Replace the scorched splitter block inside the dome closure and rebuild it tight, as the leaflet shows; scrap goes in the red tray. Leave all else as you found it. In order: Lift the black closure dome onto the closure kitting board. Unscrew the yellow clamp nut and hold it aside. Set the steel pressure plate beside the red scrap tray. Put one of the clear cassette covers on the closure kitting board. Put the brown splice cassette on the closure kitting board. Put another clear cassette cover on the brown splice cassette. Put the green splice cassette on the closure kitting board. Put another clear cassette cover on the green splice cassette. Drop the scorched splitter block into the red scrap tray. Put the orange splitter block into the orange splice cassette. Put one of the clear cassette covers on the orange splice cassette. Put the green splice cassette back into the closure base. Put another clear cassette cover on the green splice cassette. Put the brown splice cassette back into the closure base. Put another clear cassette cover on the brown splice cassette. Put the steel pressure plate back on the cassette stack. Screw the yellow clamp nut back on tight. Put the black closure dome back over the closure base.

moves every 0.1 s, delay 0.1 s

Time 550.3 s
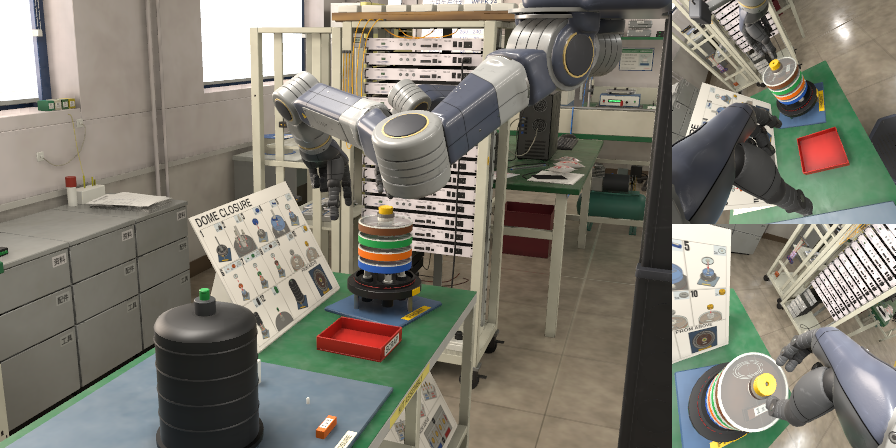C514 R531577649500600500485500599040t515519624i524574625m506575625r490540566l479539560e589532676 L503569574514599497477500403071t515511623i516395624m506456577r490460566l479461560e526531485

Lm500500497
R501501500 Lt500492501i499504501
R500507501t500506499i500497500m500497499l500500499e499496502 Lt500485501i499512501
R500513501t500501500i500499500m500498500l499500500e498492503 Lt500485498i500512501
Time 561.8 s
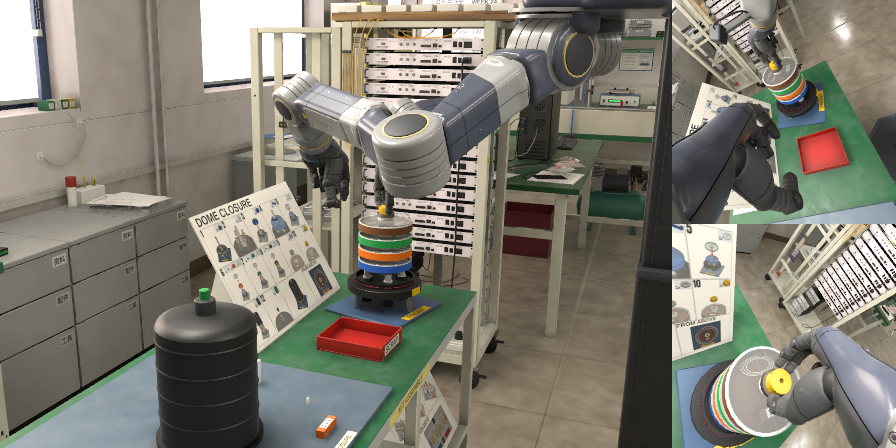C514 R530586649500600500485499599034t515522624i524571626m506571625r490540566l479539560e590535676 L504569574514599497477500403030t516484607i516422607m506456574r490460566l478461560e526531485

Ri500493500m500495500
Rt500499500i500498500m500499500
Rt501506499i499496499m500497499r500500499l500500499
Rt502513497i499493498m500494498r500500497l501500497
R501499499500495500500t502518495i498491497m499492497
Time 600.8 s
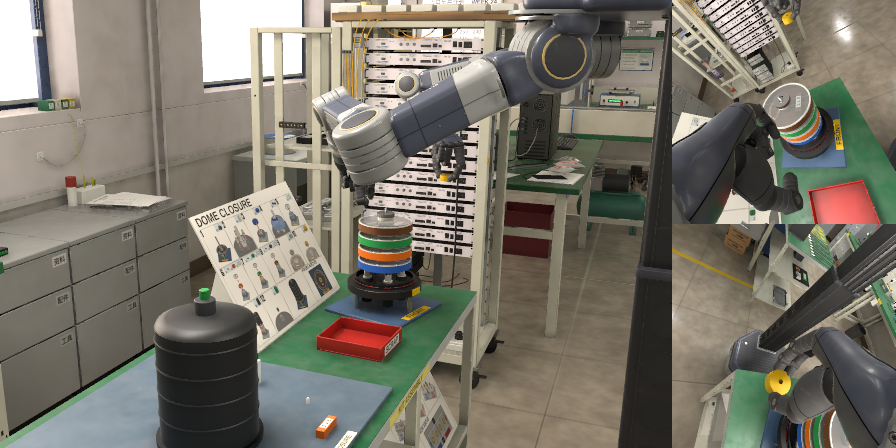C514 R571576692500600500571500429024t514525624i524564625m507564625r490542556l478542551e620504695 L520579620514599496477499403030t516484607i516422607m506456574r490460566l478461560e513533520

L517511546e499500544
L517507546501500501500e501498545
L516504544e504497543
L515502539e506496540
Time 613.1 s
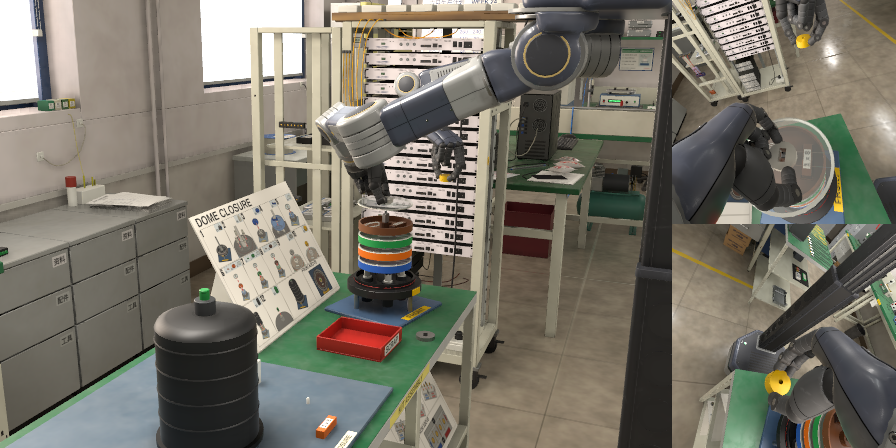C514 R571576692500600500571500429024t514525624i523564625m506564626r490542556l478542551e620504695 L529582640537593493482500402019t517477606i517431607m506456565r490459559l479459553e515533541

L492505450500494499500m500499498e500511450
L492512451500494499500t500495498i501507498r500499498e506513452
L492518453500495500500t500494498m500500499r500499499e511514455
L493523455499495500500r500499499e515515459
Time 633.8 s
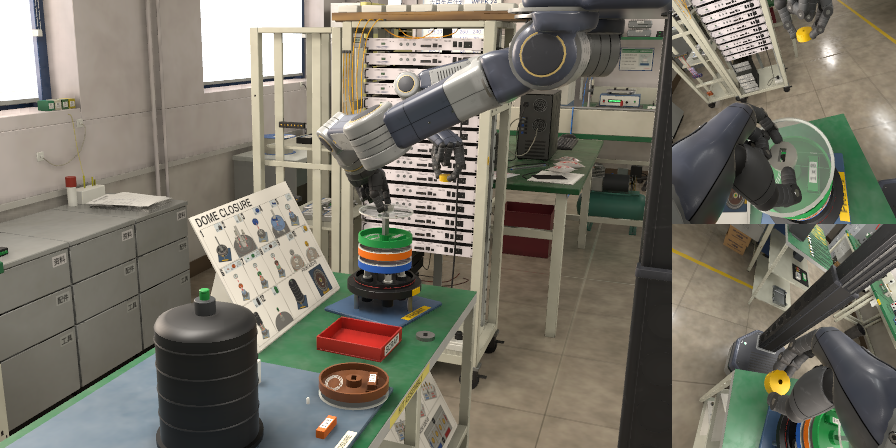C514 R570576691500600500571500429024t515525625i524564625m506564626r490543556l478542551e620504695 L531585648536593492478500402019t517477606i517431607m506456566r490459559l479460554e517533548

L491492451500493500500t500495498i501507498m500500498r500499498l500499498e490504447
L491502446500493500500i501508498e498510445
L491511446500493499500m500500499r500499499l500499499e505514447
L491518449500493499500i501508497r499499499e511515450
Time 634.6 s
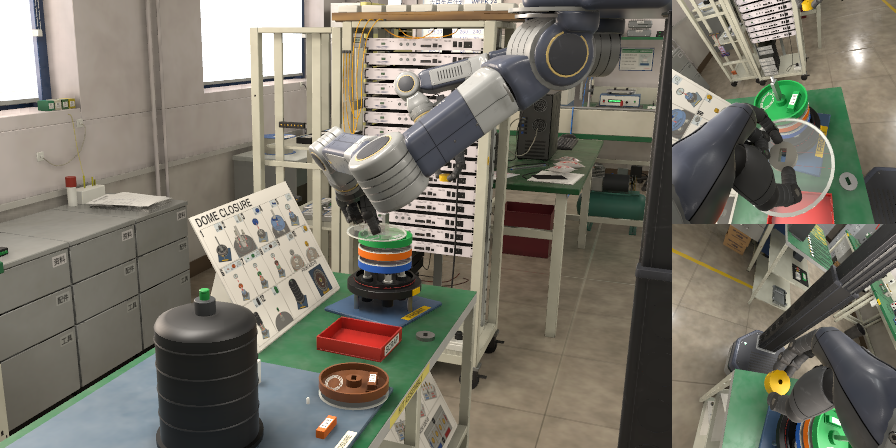C514 R570576691500600500571500429024t515525625i524564625m506564626r490543556l478542551e620504695 L522594606537593500500500400019t517477607i517431608m506455563r490457556l478458551e525545503

L492527453500493500500e529512466
L492527453499493500500e530510470
L492528453499494500500e529509474
L492528454500494500500e529507477
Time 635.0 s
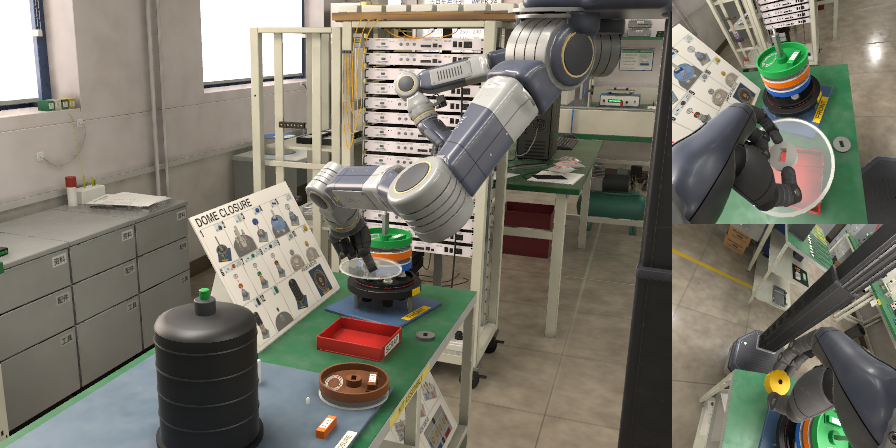C514 R570576691500600500571500429024t515525625i524564625m506564626r490543556l478542551e620504695 L518607585537593505511501401019t517477607i517431608m506455563r489457556l478458551e539550488

L492527454500493500500e529506481
L492527453499493500500e527505484
L493527453499494500500e524505488
L492526455500494500500e521505492
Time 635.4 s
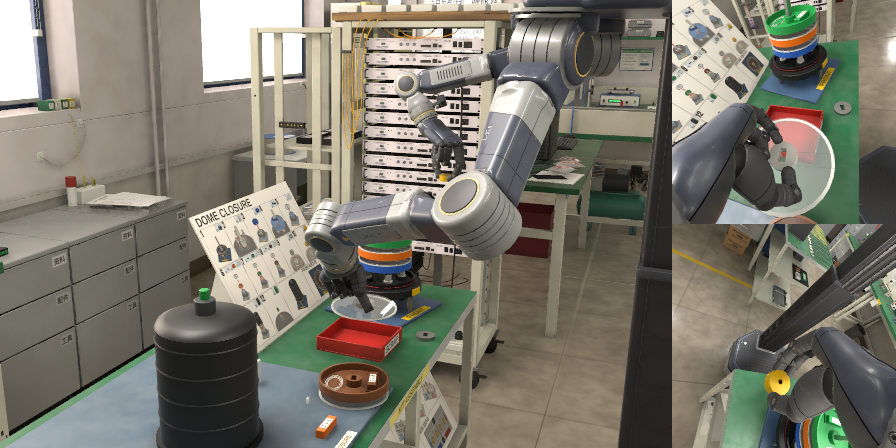C514 R570576691500600500571500429024t515525625i524564625m506564626r490543556l478542551e619504695 L514619565536593509522501402019t517477607i517431608m506455563r489457556l478458551e552552480

L493523462500494500500e516504495
L496518470500496500500
L498509484500498500500
L499502495
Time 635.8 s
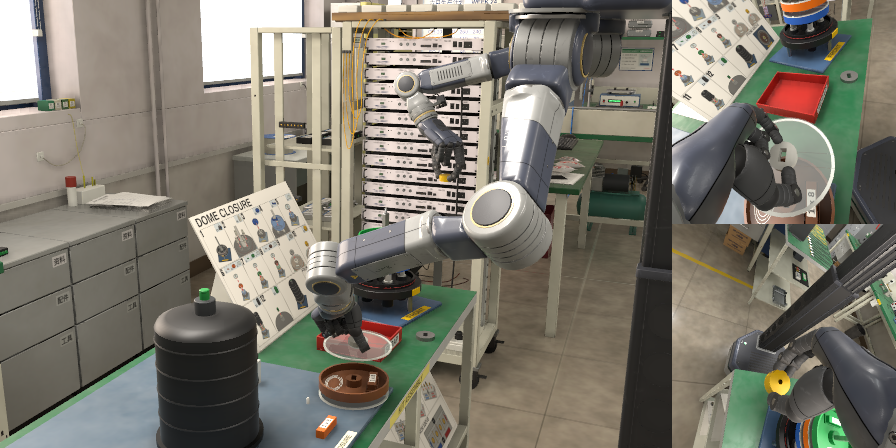C514 R570576691500600500571500429024t515525625i524564625m506564626r490543556l478542551e619504695 L511629550536593512529501404019t517477607i517431608m506455563r489457556l478458551e558554479

L500499500499500500500
L501499500
hold
L501500498
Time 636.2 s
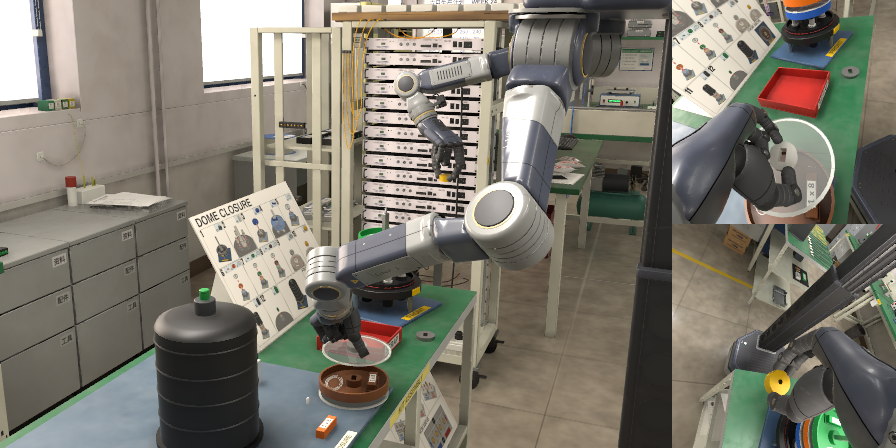C514 R570576691500600500571500429024t515525625i524564625m506564626r490543556l478542551e619504695 L511629550536593511529500404019t517477607i517431608m506455563r489457556l478458551e557554479

L499503492500499499500
Rt503513496m500497499 L498507487500499498500
L498509485499499498500
L498511485499499498500
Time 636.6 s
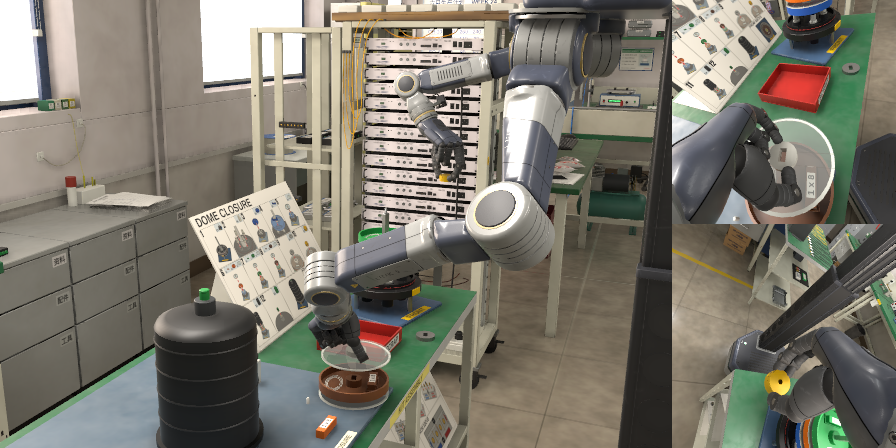C514 R570576691500600500571500429024t516525624i524564625m506564626r490543556l478542551e619504695 L510631546537592511530499405019t517477607i517431608m506455563r489457556l478458551e557554479

L499512489
L500512494
L501510497
Rt500512498m500496499 L501507499
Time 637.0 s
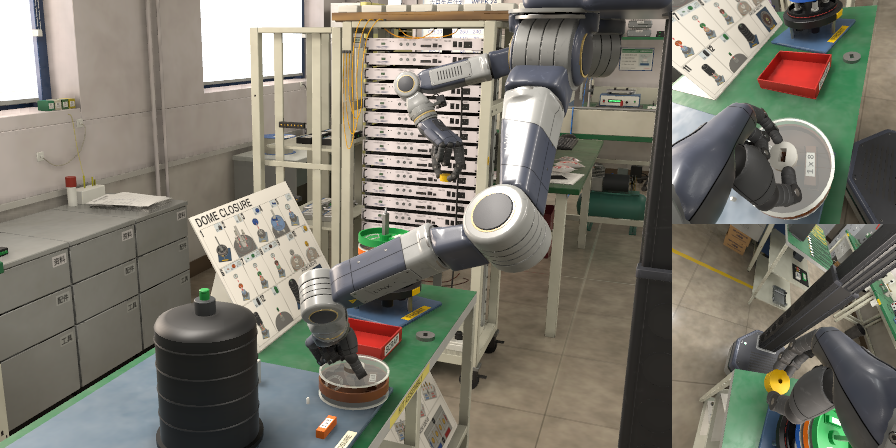C514 R570576691500600500571500429024t516525624i524564625m506564626r490543556l478542551e619504695 L510636542539592511531498405019t517477607i517431608m506455563r489457556l478458551e557556481

L501503500
hold
hold
Lt499496499i501506498
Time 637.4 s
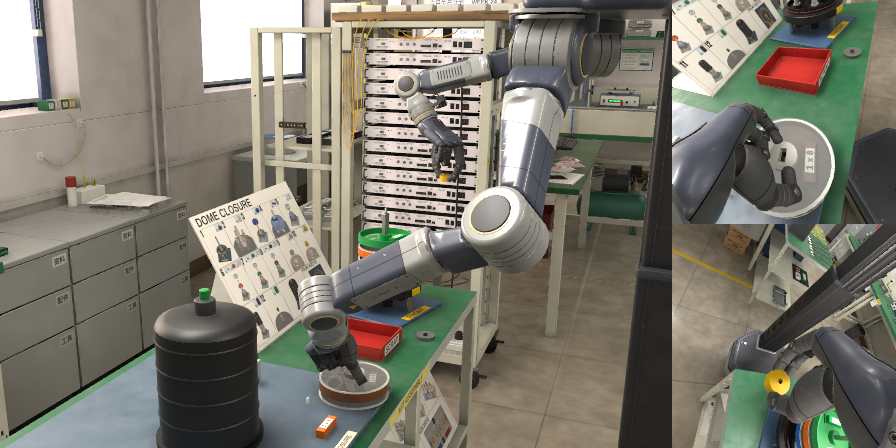C514 R570576691500600500571500429024t515525624i524564625m506564626r490543556l478542551e619504695 L510638542539592511531498405019t517477607i517431608m506455563r489457556l478458551e557556482

Lt500499499i501502499
Lt500501500i500499500
Lt500503500i500498500
Lt500503500i500498500
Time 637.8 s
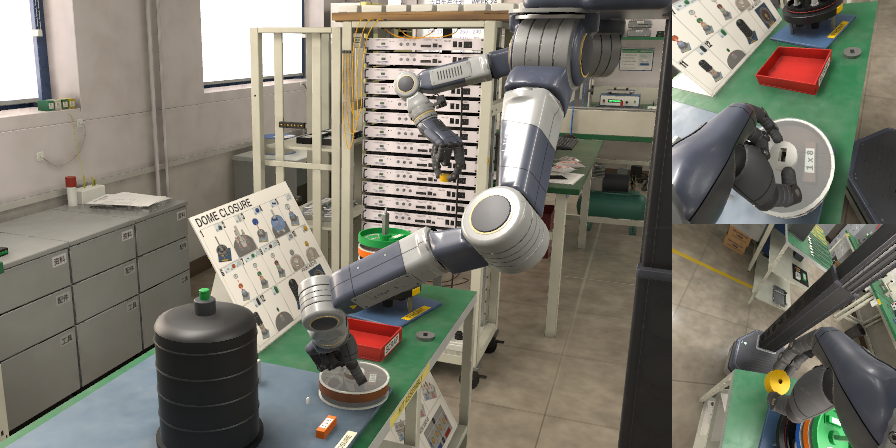C514 R570576691500600500571500429024t515525624i524564625m506564626r490543556l478542551e619504695 L510638542539592511531498405021t517479607i517429608m506455563r489457556l478458551e557556482

hold
Lt499500500
L500494500t500499500i499499500
L501487501e497493494
L503478507500502500500m500501505r500502503l500500502
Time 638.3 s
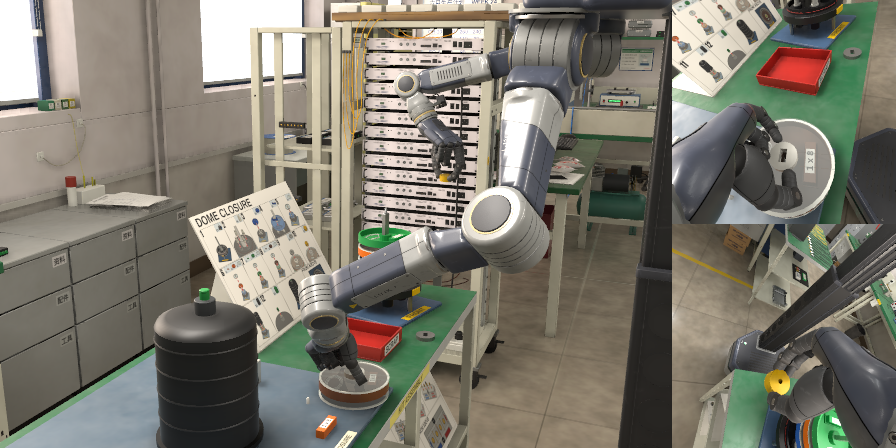C514 R570576691500600500571500429024t515525624i524564625m506564626r490543556l478542551e619504695 L509636542539592511531498405023t516480607i517428608m506455563r489457556l478458551e557555480

L504472515500504500500m500500506r500502506l501502505
L506472529500506500500m500500506r500500505l500501503
L509474541500507500500m500500506r500500502l501502505
L510474547501506500500m500501505r500500502e478496508
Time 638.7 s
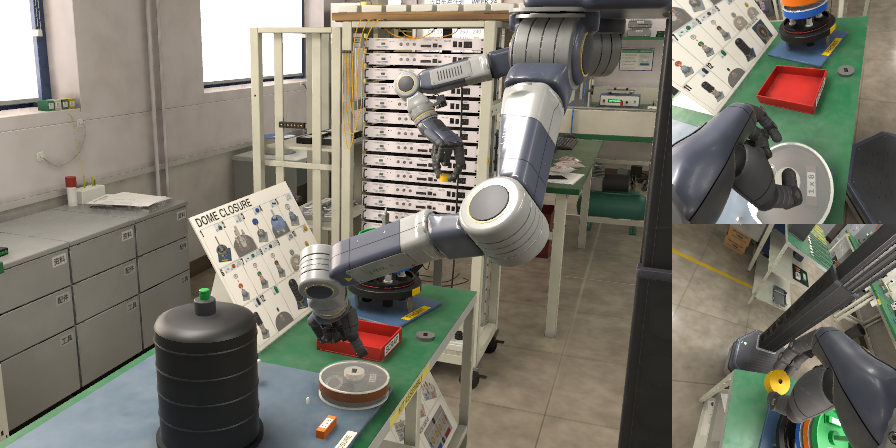C514 R570576691500600500571500429024t515525624i524564625m506564626r490543556l478542551e619504695 L512625552539592508524498403023t517479607i516427608m506456570r490459561l478459555e553552480

L510474547501506500500e475495510
L510474547500506501500r500500502l500500502e473495515
L510474546500506501500r500500502e472495519
L510475546501506500500r500500502e471495522
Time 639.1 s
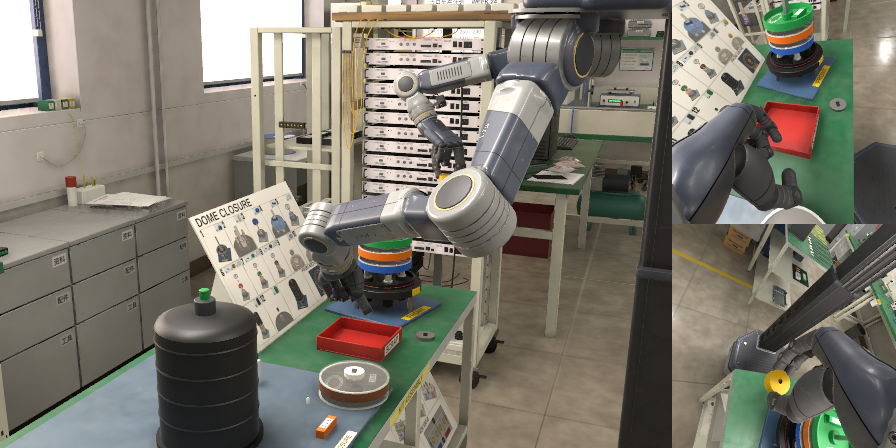C514 R570576691500600500571500429024t515525624i524564625m506564626r490543556l478542551e619504695 L516613573539592504515498401022t517479607i516427608m506457574r490459564l478461559e541549485

L509475546501506500500e470494526
L510474547501506501500e471493530
L510475546501506501500e472491533
L510475546501506500500e472489536
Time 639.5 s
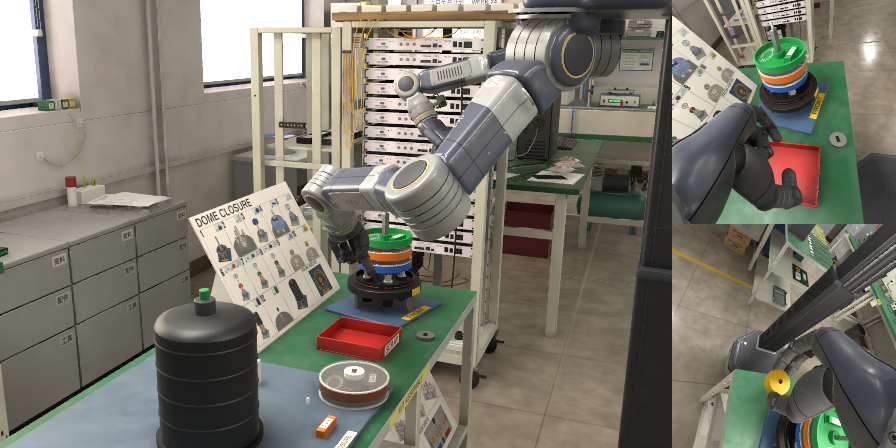C514 R570576691500600500571500429024t515525624i524564625m506564626r490543556l478542551e619504695 L520602594539592501505499400022t517479607i516427608m506457574r490459565l478461559e528546498

L509474546501506501500
L510474546501506501500
L510475546501506500500
L510477546501506500500e483484548
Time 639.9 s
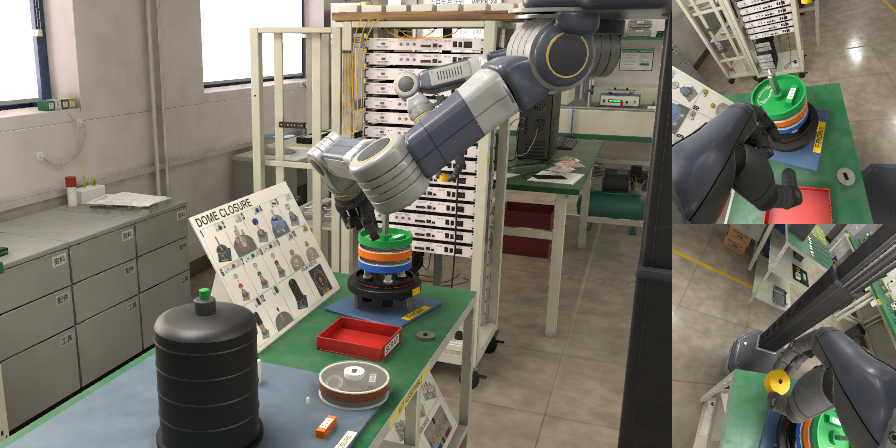C514 R570576691500600500571500429024t515525624i524564625m506564626r490543556l478542551e620504695 L524591615539592497495499400022t517479607i516427608m506457574r490459565l478461559e518540517

L510480547501506501500e487482550
L510486549501506501500e494485555
L511493549501507501500
L510505543501507501500
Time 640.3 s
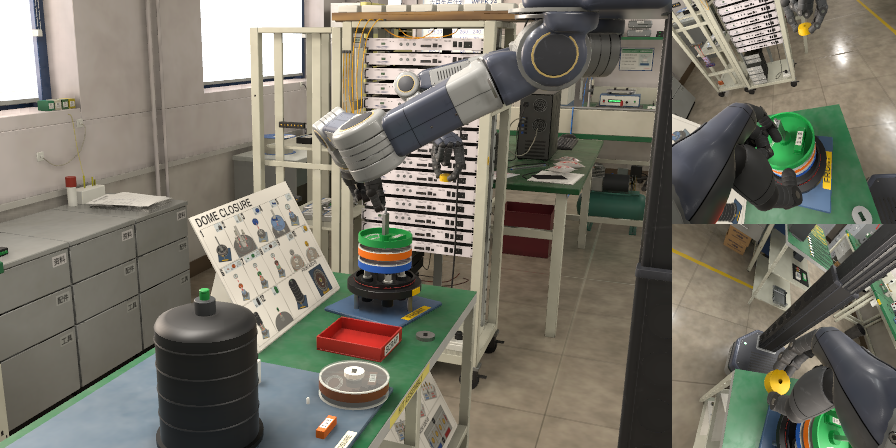C514 R570576691500600500571500429024t515525624i524564625m506564626r490543556l478542551e620504695 L529584637538592494485499401022t517479607i516427608m506457574r490459565l478461559e515533541

L507518534501506501500
L504530518
L501537503r500501501
L499535496e509511507
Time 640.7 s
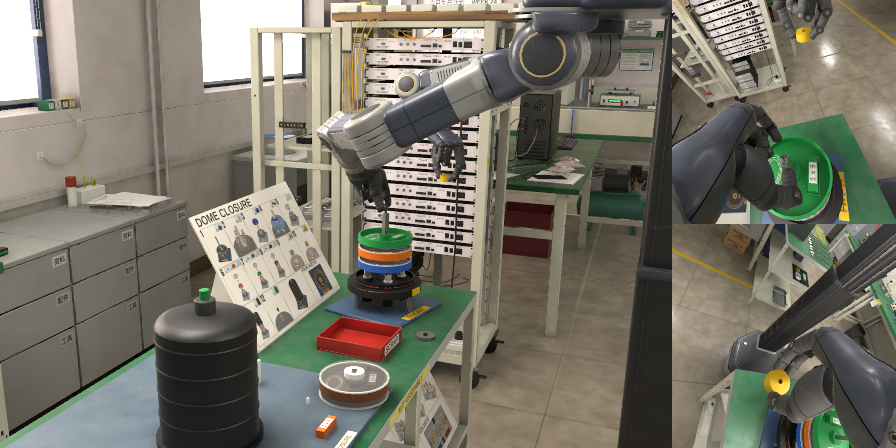C514 R571576692500600500571500429024t515525624i524564625m506564626r490543556l478542551e620504695 L531593650537593491477500403022t517479607i516427608m506457574r490459565l478461559e521537554

L500529496
L500521497
L501515498500500500500
L501507499
